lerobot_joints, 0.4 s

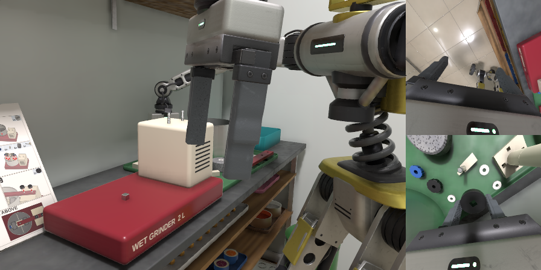R joints 93 73 -123 64 -75 63 -121, 403 -580 71, 0 0 -100, 95 32 0, 54. L joints 96 69 -82 108 -88 98 45, 422 330 280, 10 1 -100, 10 -100 0, 110. Torso joints 415. Base. Camera 488 611 348, -19 -96 -20, -98 19 3
{"right_j1.pos": 92.9, "right_j2.pos": 73.3, "right_j3.pos": -122.6, "right_j4.pos": 64.3, "right_j5.pos": -75.4, "right_j6.pos": 63.4, "right_j7.pos": -121.3, "right_grip.pos": 49, "left_j1.pos": 96.2, "left_j2.pos": 69.1, "left_j3.pos": -82.3, "left_j4.pos": 108.3, "left_j5.pos": -87.7, "left_j6.pos": 98.3, "left_j7.pos": 44.9, "left_grip.pos": 100, "t1.pos": 414.8, "forward.pos": 0.0, "left.pos": 0.0, "turn_left.pos": 0.0}

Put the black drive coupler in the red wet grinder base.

{"right_j1.pos": 111.1, "right_j2.pos": 78.3, "right_j3.pos": -120.4, "right_j4.pos": 70.9, "right_j5.pos": -83.2, "right_j6.pos": 82.3, "right_j7.pos": -118.1, "right_grip.pos": 40, "left_j1.pos": 96.0, "left_j2.pos": 69.2, "left_j3.pos": -82.4, "left_j4.pos": 108.4, "left_j5.pos": -87.9, "left_j6.pos": 98.0, "left_j7.pos": 44.8, "left_grip.pos": 100, "t1.pos": 416.9, "forward.pos": 0.0, "left.pos": 0.0, "turn_left.pos": 0.0}
